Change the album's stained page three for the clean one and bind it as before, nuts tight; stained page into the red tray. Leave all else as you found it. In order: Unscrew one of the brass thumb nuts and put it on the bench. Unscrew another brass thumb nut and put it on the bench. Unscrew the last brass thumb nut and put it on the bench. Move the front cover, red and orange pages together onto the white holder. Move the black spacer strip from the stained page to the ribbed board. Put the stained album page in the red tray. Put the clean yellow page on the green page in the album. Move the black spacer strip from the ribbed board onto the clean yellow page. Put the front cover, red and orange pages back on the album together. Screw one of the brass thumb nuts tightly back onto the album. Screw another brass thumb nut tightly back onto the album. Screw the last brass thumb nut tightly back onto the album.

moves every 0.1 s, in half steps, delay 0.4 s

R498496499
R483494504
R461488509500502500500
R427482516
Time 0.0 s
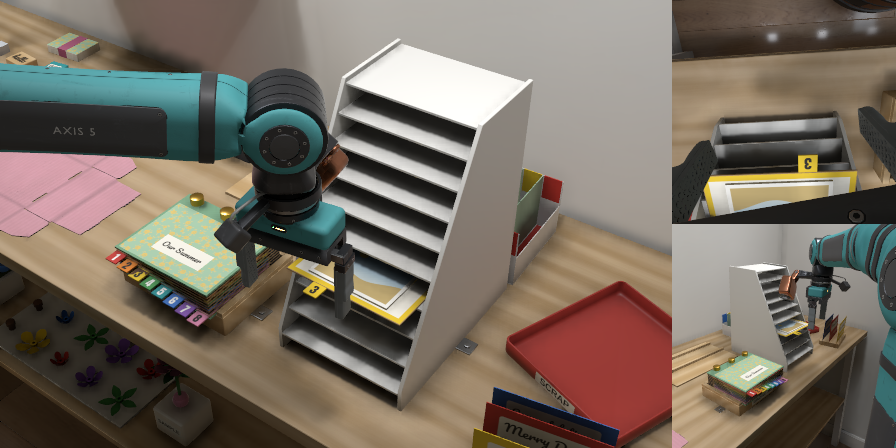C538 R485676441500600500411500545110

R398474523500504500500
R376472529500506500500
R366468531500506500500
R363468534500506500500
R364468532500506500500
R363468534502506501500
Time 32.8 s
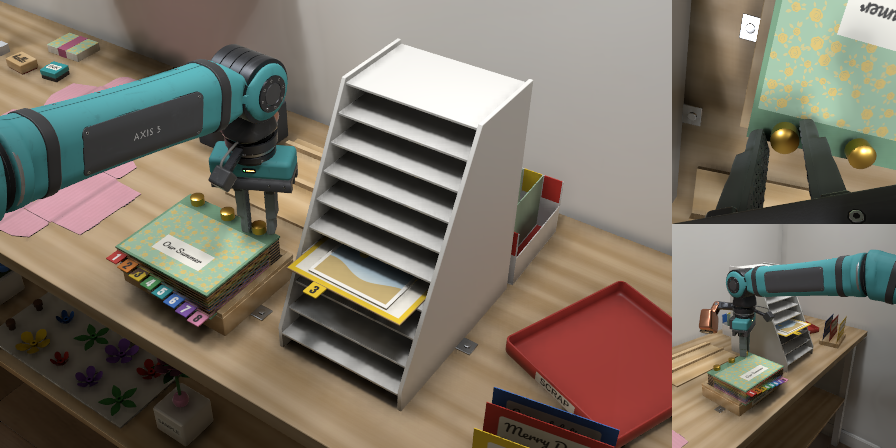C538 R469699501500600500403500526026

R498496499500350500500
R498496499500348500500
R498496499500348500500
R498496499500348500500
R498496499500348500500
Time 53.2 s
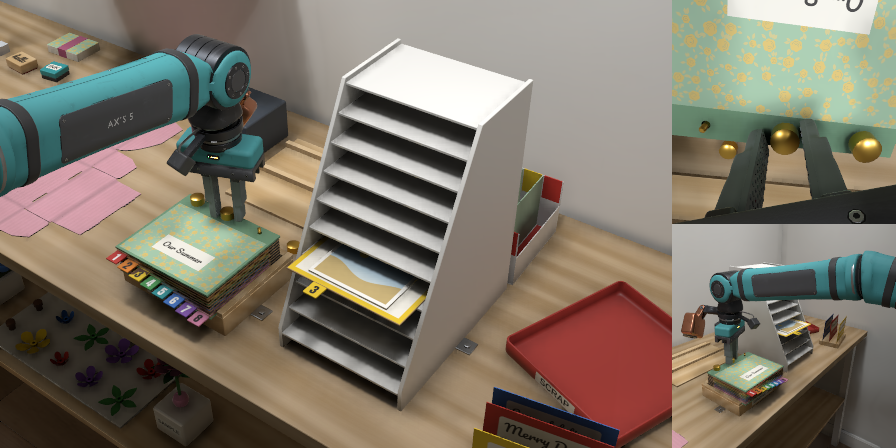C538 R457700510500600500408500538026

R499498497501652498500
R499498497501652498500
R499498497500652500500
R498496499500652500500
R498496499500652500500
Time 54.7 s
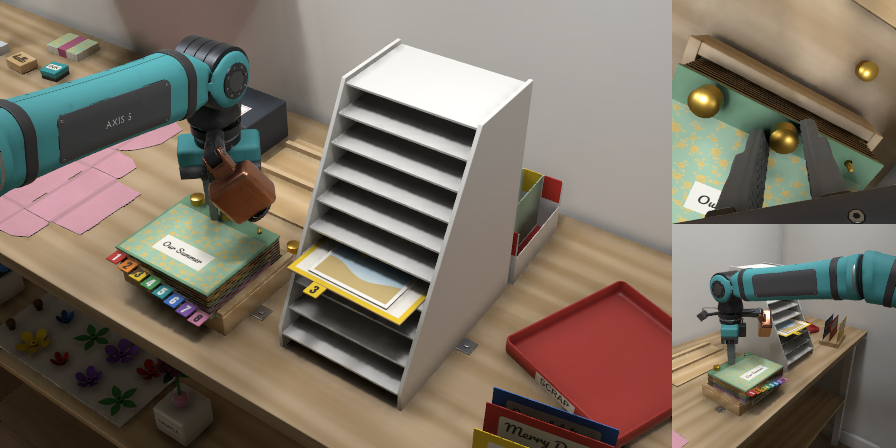C538 R457700510500600500600500509026

R498498499500366500500
R498498499500352500500
R498498499500350500500
R498498499500348500500
R498498499500348500500
R498498499500348500500
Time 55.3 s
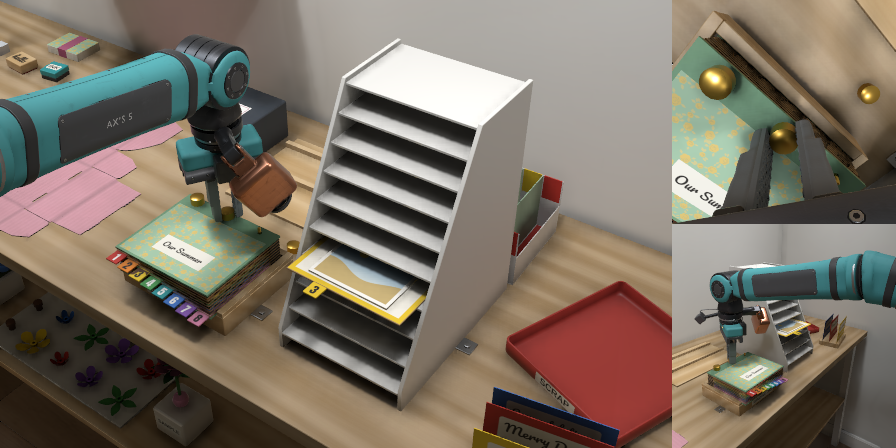C538 R457700510500600500589500545020

R499498497500348500500
R499498497500348500500
R499498497500348500500
R499498497500348500500
R499498497500348500500
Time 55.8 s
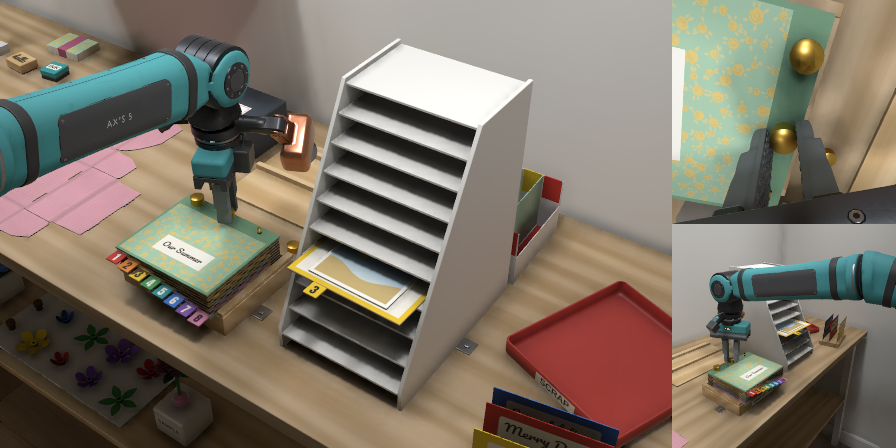C538 R457700510500600500507500600020

R499498497500348500500
R499498497500348500500
R499498497500348500500
R499498497500348500500
R499498497500348500500
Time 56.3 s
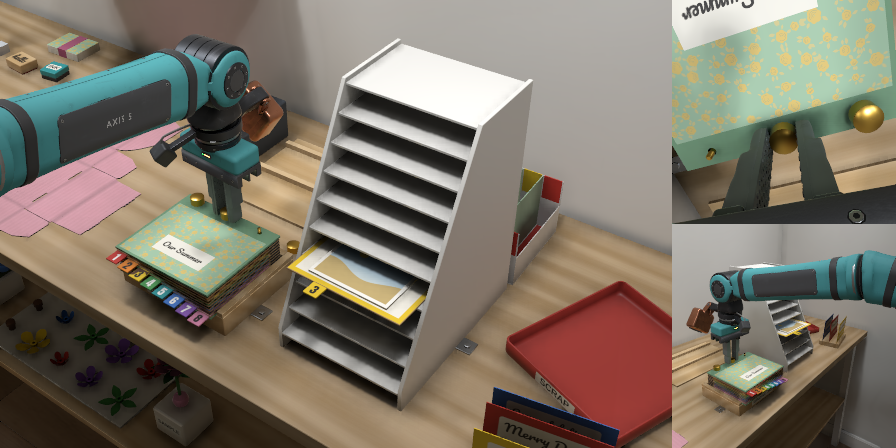C538 R457700510500600500417500556020

R499498497498348499500
R499498497498348499500
R499498497498348499500
R499498497500348500500
R499498497500348500500
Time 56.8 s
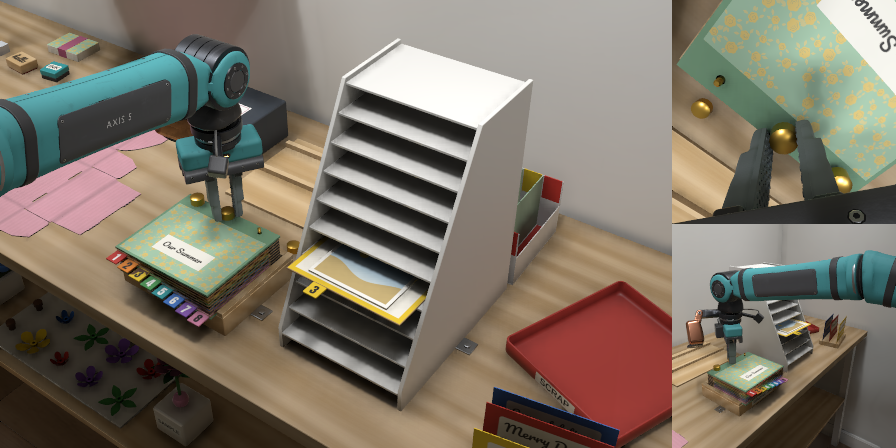C538 R457700510500600501410500456020

R499498497500348500500
R498498499500348500500
R498498499500364500500
R498498499500442500500
R498498499500532500510
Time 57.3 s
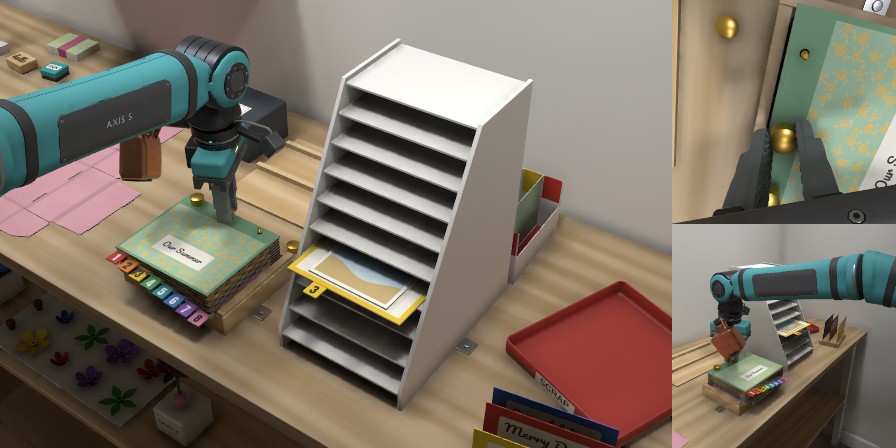C538 R457700510500600500493500400020

R498498499500606500506
R498498499500640500500
R499496497500650500500
R499496497500652500500
R499496497500652500500
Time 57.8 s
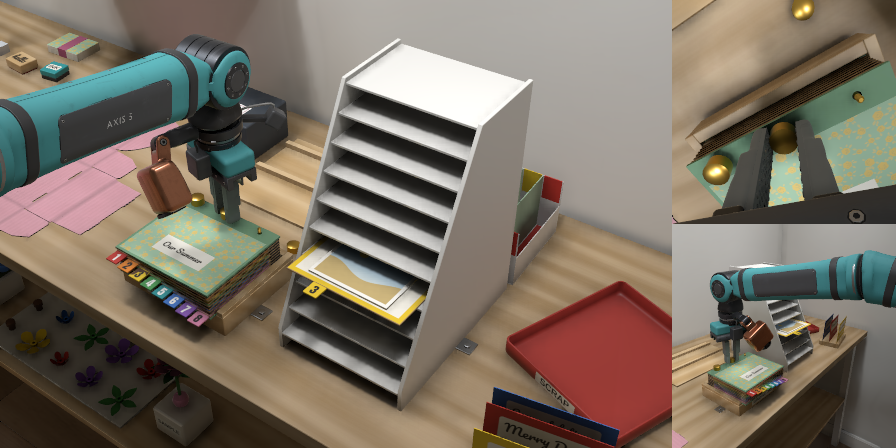C538 R457700510500600500550500413027

R498498499500652500500
R498498499500652500500
R498498499500652500500
R499496497501652498500
R499496497501652498500
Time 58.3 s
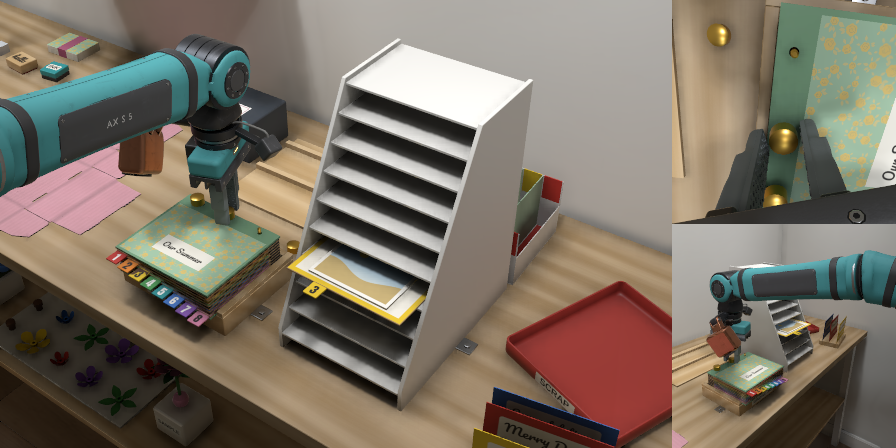C538 R457700510500600500462500408026

R499496497501652498500
R498498499500652500500
R498498499500652500500
R498498499500652500500
R498498499501652498500
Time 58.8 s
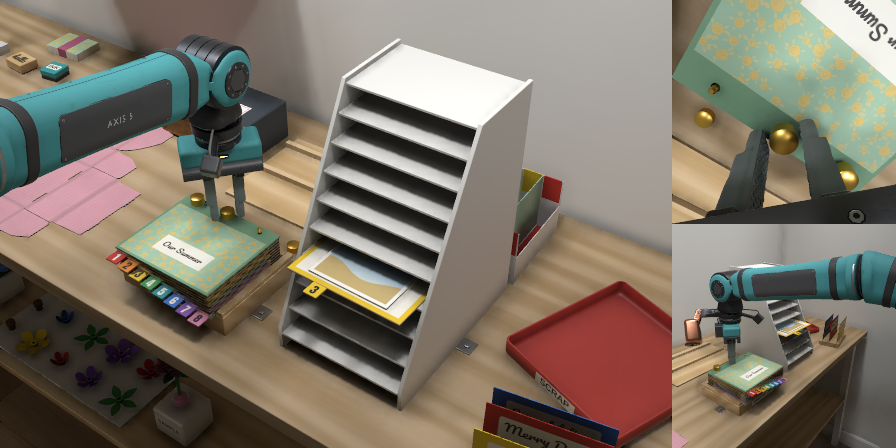C538 R457700510500600500401500487026

R498496499501652498500
R498496499501652498500
R498496499500652500500
R498498499500652500500
R498498499498652499500
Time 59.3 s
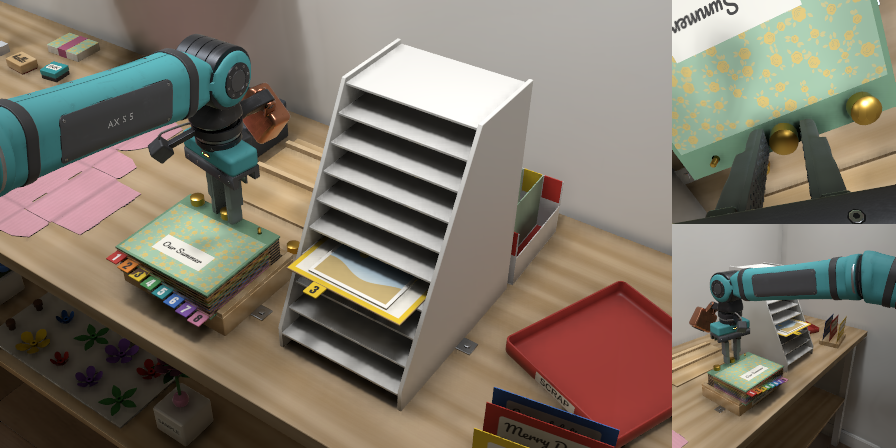C538 R457700510500600500439500579026

R501498498498652499500
R499498497498652499500
R499498497500652500500
R498498499500644500500
R498496499500604500500
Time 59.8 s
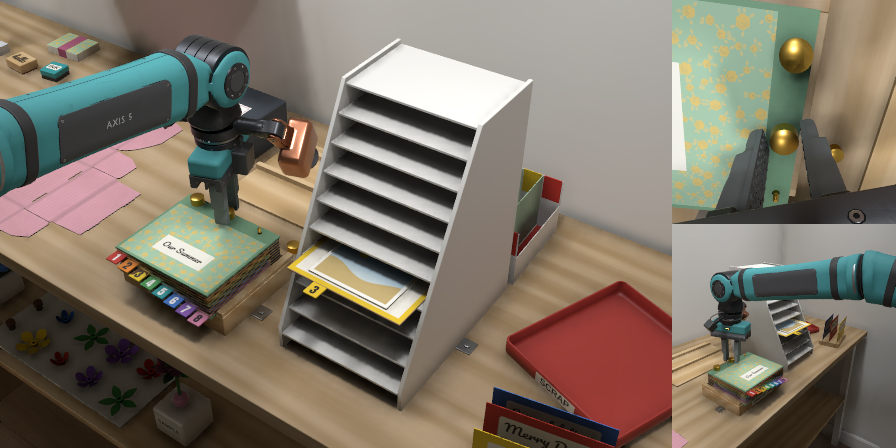C538 R457700510500600500547500588026

R500496500500560500500
hold
hold
R498498499
hold
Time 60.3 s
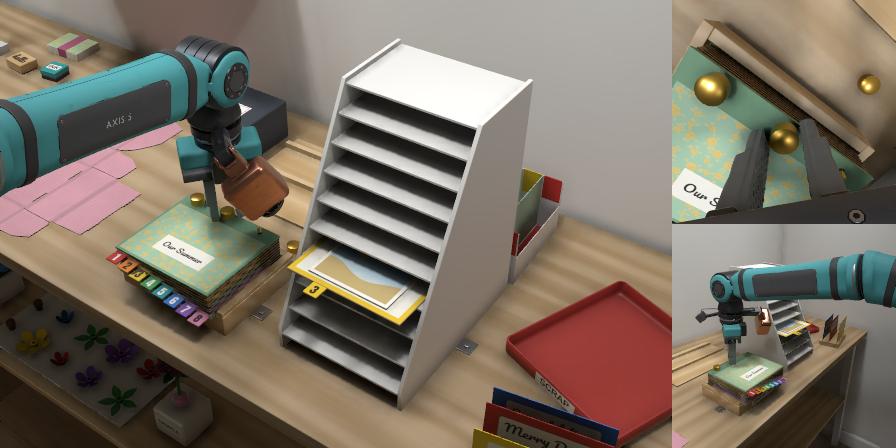C538 R457700510500600500598500519026

R498498499500474500474
R498498499500430500500
R499498497500386500500
R499496497500360500500
R499496497500350500500
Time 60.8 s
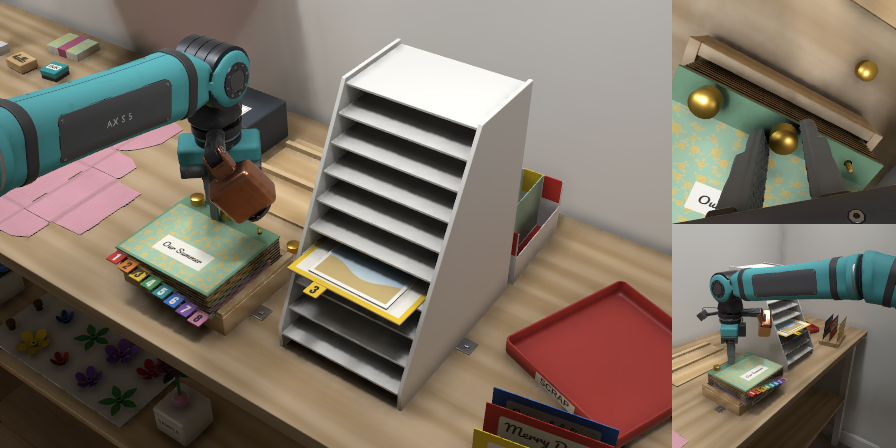C538 R457700510500600500600500509026

R499496497500348500500
R498498499500348500500
R498496499500348500500
R498496499500348500500
R498498499500348500500
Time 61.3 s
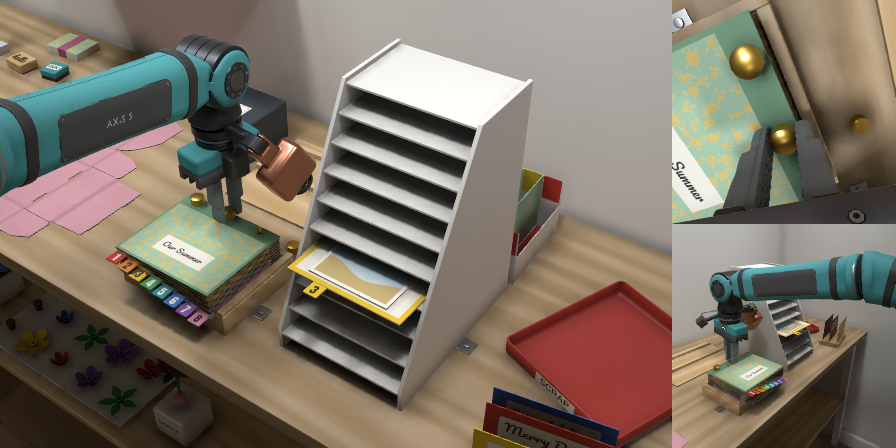C538 R457700510500600500564500577019

R498498499500348500500
R498498499500348500500
R498496499500348500500
R498498499500348500500
R498498499499348502500
